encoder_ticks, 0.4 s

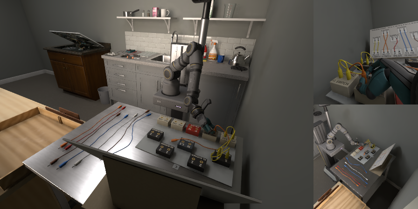R joints -70 39 -32 117 -9 -45 84, 447 398 142, 10 83 -54, 98 1 21, 1, tips 20 29 90, 16 48 91, 6 38 53. Torso joints 548. Base. Camera 1099 419 621, -77 -40 -49, -47 88 1
1246,2494,1683,3378,1944,1538,3003,1,20,29,90,16,48,91,6,38,53,548,0,0,2048

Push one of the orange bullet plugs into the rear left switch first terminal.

1246,2487,1683,3382,1942,1545,3001,3,19,26,91,15,49,91,5,37,54,547,0,0,2048
